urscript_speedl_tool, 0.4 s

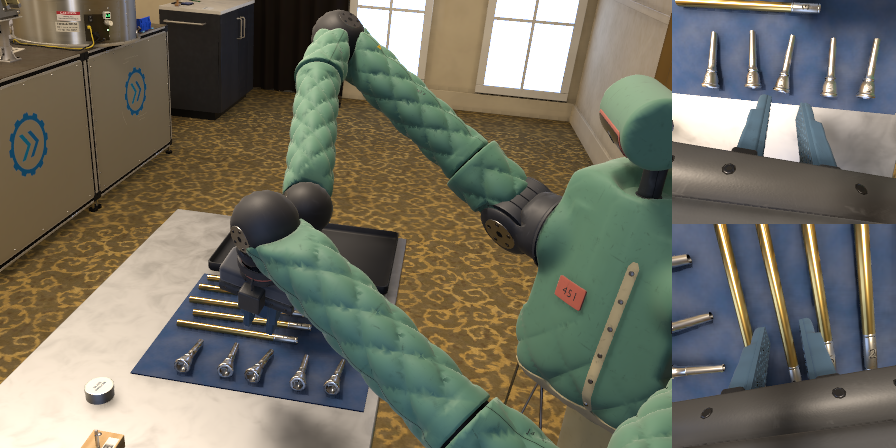R -85 636 1019, -30 95 4, 14 0 99, 30. L -78 549 833, -5 93 36, 94 17 -29, 26. Camera 679, 3 42 91, 100 -6 0

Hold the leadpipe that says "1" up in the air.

speedl(in_tool([0.009, -0.001, 0.061, 0.00, 0.00, 0.00]), a=5) # right
rq_move(186) # right
speedl(in_tool([0.000, 0.000, 0.000, 0.00, 0.00, 0.00]), a=5) # left
rq_move(196) # left
